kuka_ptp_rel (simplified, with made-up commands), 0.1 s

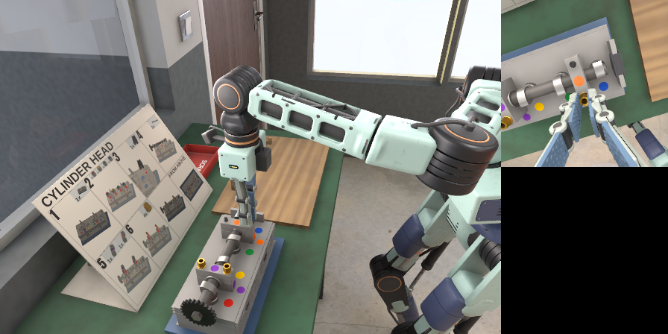R joints -59 85 -100 88 86 100 172, 561 151 144, 0 1 -100, -37 -93 -1, 12. Torso joints 395. Base. Camera 532 778 688, 2 -83 -56, -100 1 -6

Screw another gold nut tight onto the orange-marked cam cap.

GRIP(0.0)
